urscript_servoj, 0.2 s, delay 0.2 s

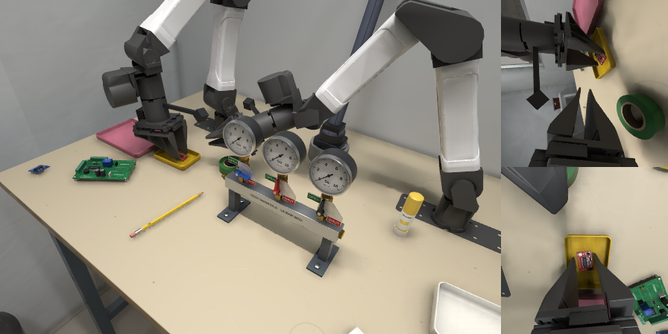R joints -15 -8 137 53 83 59, 247 -289 20, -1 13 -99, 96 28 3, 33. L joints 78 23 122 -30 122 96, 219 -210 77, 68 -64 -37, -16 36 -92, 14. Camera 673 207 436, -68 -45 -58, -58 81 4
servoj([-0.2609, -0.1383, 2.3986, 0.9224, 1.4438, 1.0255]) # right
rq_move(143) # right
servoj([1.3684, 0.4088, 2.1361, -0.5241, 2.1329, 1.6671]) # left
rq_move(207) # left

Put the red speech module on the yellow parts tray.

servoj([-0.2609, -0.2023, 2.2579, 1.1270, 1.4437, 1.0250]) # right
rq_move(81) # right
